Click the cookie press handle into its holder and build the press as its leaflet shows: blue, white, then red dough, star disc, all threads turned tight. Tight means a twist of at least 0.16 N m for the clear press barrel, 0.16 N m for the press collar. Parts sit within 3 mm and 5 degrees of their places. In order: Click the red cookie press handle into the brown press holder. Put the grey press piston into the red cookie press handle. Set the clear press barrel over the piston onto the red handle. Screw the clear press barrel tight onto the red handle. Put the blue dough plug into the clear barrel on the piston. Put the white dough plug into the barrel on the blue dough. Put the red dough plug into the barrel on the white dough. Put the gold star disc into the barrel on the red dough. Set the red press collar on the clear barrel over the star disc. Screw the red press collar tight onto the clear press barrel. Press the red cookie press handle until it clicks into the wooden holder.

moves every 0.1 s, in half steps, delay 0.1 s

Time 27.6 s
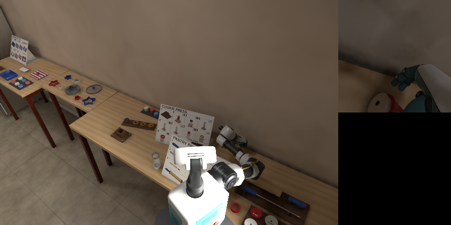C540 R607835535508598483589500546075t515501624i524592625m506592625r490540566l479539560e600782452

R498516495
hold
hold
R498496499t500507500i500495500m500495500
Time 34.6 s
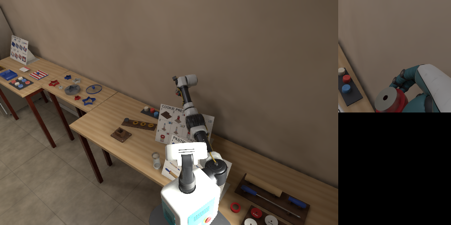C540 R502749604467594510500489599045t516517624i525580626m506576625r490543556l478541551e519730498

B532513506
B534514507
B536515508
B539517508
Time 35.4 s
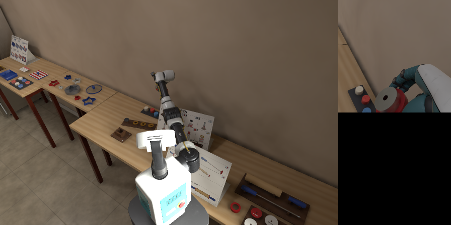C540 R462749622467594509496489599045t516518624i525580626m506576625r490543556l478541551e484730517

B547519509
B548520509
B548520510
Rt504542484i496473493 B547520510
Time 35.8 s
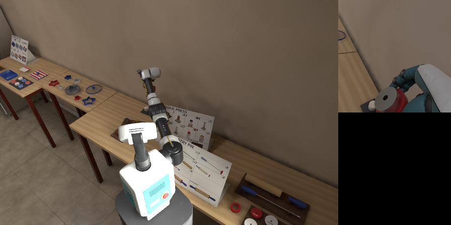C540 R437749632467594508493489599045t516518624i525580626m506576625r490543556l478541551e461730528

B547519509
B547519509
B545519509
B544518509
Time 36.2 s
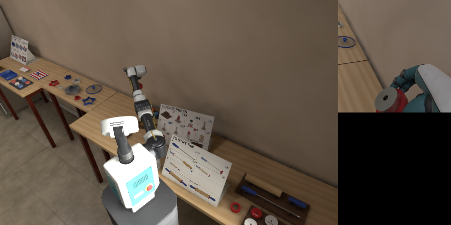C540 R412749642467594507490489599045t516517624i524579625m506576625r490543556l478541551e439730539

B543517509
B541517508
B538516507
B535515507
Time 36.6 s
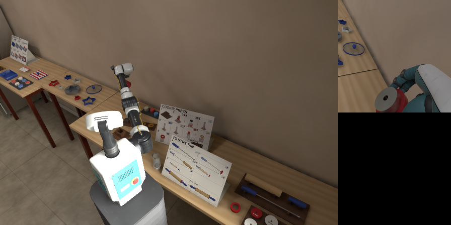C540 R389749650466594506488489599045t516517624i524579625m506576625r490543556l478541551e419730547

B533514507
B531512506
Rt503543484m500481494 B528511506
B524510505
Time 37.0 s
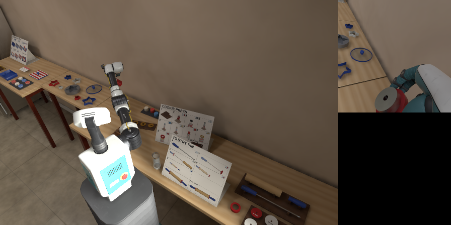C540 R371749655466594505486489598045t516517624i524579625m506576625r490543556l478541551e404730553

B521509504
B517507503
B513505503
B509504502
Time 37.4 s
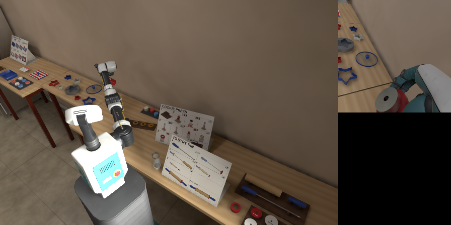C540 R359749659466594505485489598045t515517624i524579625m506576625r490543556l478541551e395730557

B506502501
hold
hold
hold
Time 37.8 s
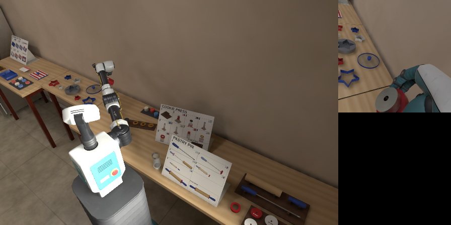C540 R357749660466594505484489598045t515517624i524579625m506577625r490543556l478541551e394730558

hold
hold
hold
hold
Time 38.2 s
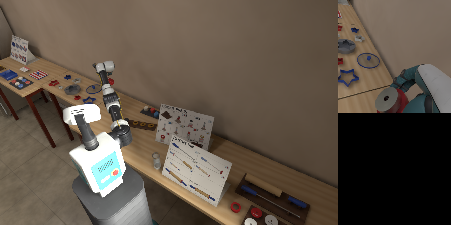C540 R357749659466594505484489598045t514517624i524579625m506577625r490543556l478541551e393730557

hold
hold
R500508482500498504500
R497524471497494510500
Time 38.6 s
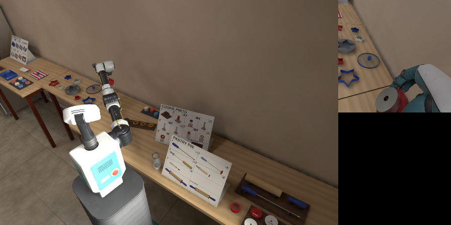C540 R357749659465594505484489598045t514517624i524579625m506577625r490543556l478541551e394733558

R495542459493490517500
R493546453493486521500
R489560443491484527500
R489570435489482530500
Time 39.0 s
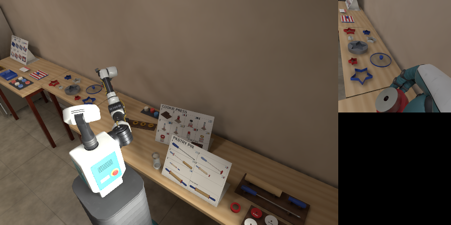C540 R355760650453588497477491597045t514517624i524579625m506577625r490543556l478541551e402755557

R487578430486480531500
R487578430486478531500
R484578431483478532500
R484580431482480531500t506543485
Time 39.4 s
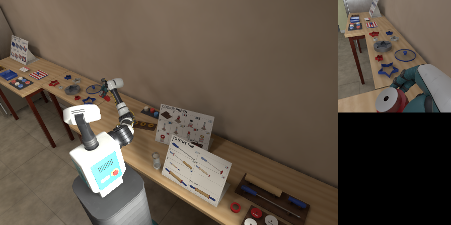C540 R351777636437575481465494593045t514517624i524579625m506577625r490543556l478541551e417774552

R484584431482480531500
R485584434482480531500
R485586434482480531500
R486586436481482528500
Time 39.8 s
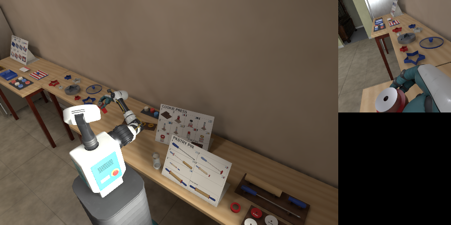C540 R347794622427557463453497588045t514517624i524579625m506576625r490543556l478541551e428783546

R484586440480482526500
R486584445482484522500t507543484
R487574455486488518500
R492568464491490513500
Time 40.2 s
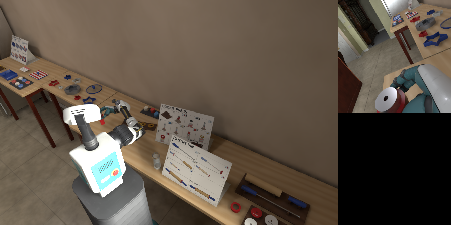C540 R344812611424539448444500583045t515517624i524579625m506576625r490543556l478541551e428788542

R494550477494494508500
R497536485495496504500
R500518491
hold
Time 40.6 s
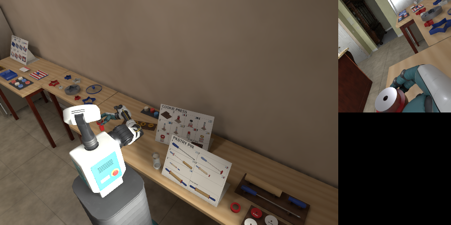C540 R344821607424534445441500581045t515517624i524579625m506576625r490543556l478541551e425789541

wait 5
R502494496
hold
hold
hold
R500500496502500496500
R500508496502500492500
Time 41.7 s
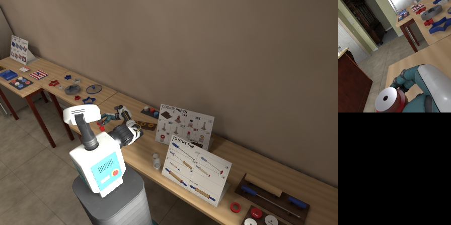C540 R344821607424535445441500581045t516517624i524579625m506576625r490543556l478541551e425789541

R498514495502500492500
R497514496
R499512497
R501508498
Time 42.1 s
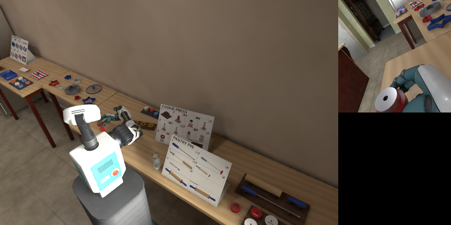C540 R344824607426538445441502581045t516517624i524579625m506576625r490543556l478541551e423789541

R502506496
R502506496
R500502496
hold
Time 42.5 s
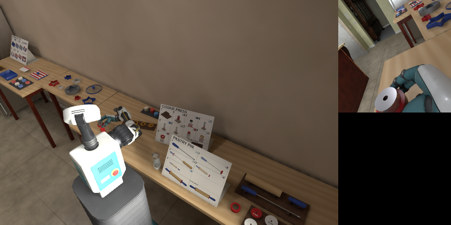C540 R344826608426538445441501581045t516517624i524579625m506576625r490543556l478541551e422789542

Rt504543484
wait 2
R500498496
Rt502533490i498480496m500486496
R500496496t501512498i499493499m500495499
Rt500499500i500501500m500501500
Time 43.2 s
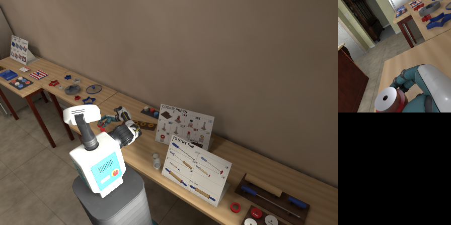C540 R344826608426538445441502581046t516517624i524580625m506576625r490543556l478541551e422789542

Rt500497500i500503500m500503500
Rt500496500i500505500m500505500
Rt500483499i499517499m500517499r500498503l500500503
Ri499516500m501520499r500499503l500499503
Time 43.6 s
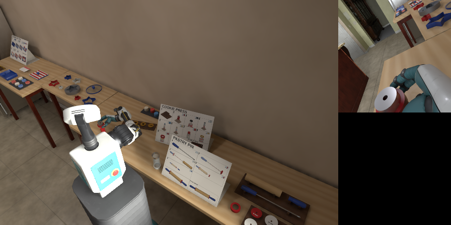C540 R344826607426538445441502581060t516510624i524587626m506583625r490543557l478541551e422789541

Rt499489500i500507500m501511500r500498507l501498506
Rt499498500i500497500m500501500r500500504l500499504
Rr500500504l500500503
R504496497t500502500i500498500m500498500r500500502l500500502
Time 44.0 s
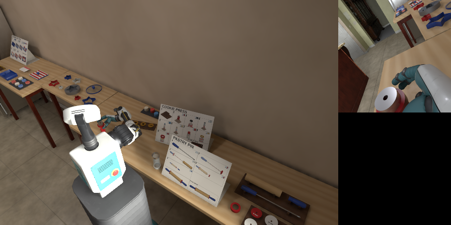C540 R344826607426538445441502581078t515500624i524593625m506593625r490541563l478540557e422789541

R513490505r500500502
R524484515
R530478520r500499501l501500501
R531478518r500499501
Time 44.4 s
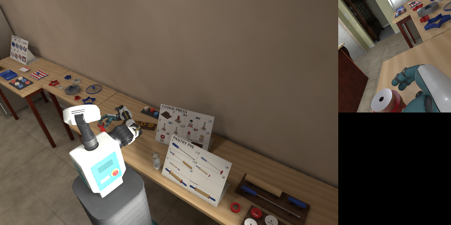C540 R348824610426538445441502581077t515501624i524593625m506593625r490541565l478540558e424786544

R531480518
R529482518r500500501
R518484509l500499501
hold
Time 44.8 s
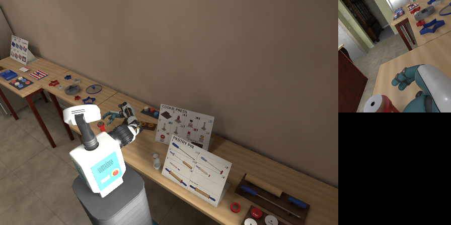C540 R353822614426538445441502581077t515501624i524593625m506593625r490540566l479539559e425783546

hold
hold
R500478496501500498500
R497460496502500496500
R495448493507498490500
